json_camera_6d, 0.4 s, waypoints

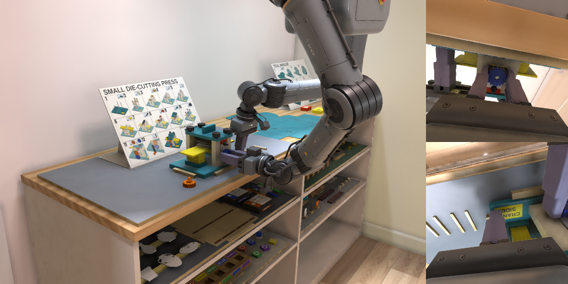R 90 34 1327, -14 91 39, -63 22 -74, 0. L 48 44 1231, -77 -19 60, -63 23 -74, 34. Base. Camera 1307, 0 -96 -30
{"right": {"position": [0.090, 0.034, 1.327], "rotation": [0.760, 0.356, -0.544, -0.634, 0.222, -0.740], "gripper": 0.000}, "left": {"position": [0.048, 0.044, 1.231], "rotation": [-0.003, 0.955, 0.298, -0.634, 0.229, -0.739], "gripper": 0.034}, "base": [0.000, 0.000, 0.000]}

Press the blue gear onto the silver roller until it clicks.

{"right": {"position": [0.093, 0.047, 1.328], "rotation": [0.764, 0.346, -0.544, -0.631, 0.229, -0.741], "gripper": 0.000}, "left": {"position": [0.036, 0.040, 1.239], "rotation": [-0.002, 0.955, 0.298, -0.633, 0.229, -0.740], "gripper": 0.000}, "base": [0.001, 0.000, 0.000]}
